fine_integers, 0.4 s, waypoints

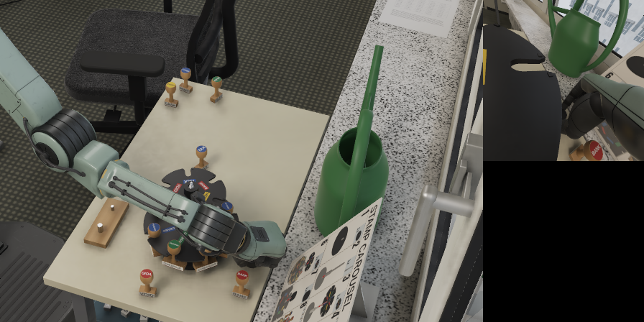R 750 99 759, -16 13 -98, 64 77 0, 13, tips 19 33 148, 21 77 150, 8 53 77, -13 50 69. Camera 1156 -827 2032, -31 64 -70, 88 47 4
74965,9867,75913,-10059,-27651,-1024,1292,1942,3306,14829,2052,7710,15018,823,5306,7705,-1343,5003,6936

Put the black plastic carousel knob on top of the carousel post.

74984,9867,76726,-10059,-27653,-1031,0,2045,4222,14641,2137,6935,14779,819,5378,7621,-1341,5058,6812
